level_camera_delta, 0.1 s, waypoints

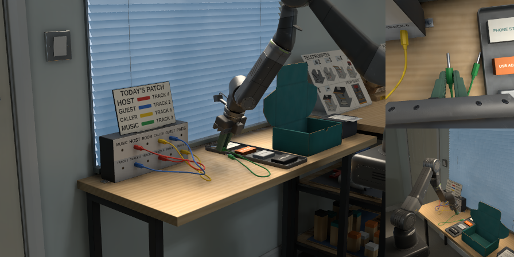R 95 492 1823, -27 93 26, 70 0 72, 14. Base. Camera 552, 0 23 97, 100 1 0

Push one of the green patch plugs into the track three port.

R467435468500500499486 B500500500
